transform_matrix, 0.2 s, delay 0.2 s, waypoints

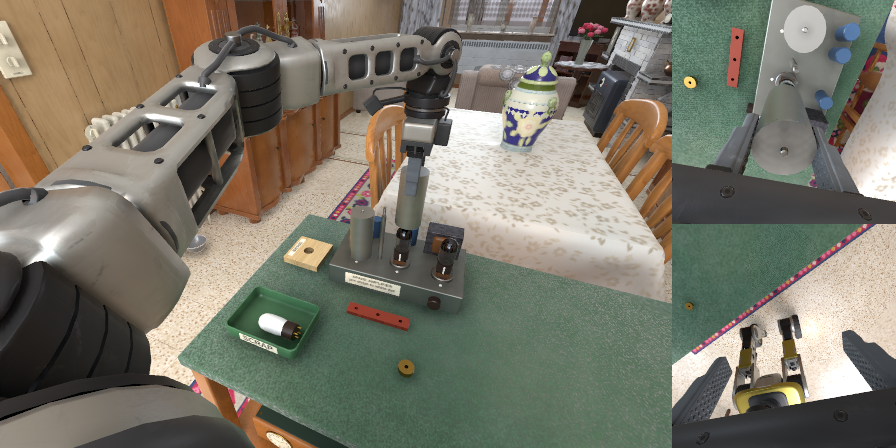R 370 -161 1257, 0 0 -100, 0 -100 0, 110. L 567 333 1031, 0 -1 -100, 91 42 -1, 50. Base. Head 45 35. Camera 102 63 1300, 57 58 -57, 71 -70 0
right matrix: 1.000 0.000 0.000 0.370 0.000 -1.000 0.000 -0.161 0.000 0.000 -1.000 1.257; gripper: 0.110
left matrix: -0.420 0.908 -0.002 0.567 0.908 0.419 -0.007 0.333 -0.005 -0.005 -1.000 1.031; gripper: 0.050
base: 0.000 0.000 0.000
head: 0.793 0.612

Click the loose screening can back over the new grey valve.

right matrix: 1.000 0.000 0.000 0.369 0.000 -1.000 0.000 -0.162 0.000 0.000 -1.000 1.257
left matrix: -0.420 0.908 -0.005 0.568 0.908 0.420 -0.005 0.337 -0.003 -0.007 -1.000 1.027; gripper: 0.038
base: -0.001 0.000 0.000
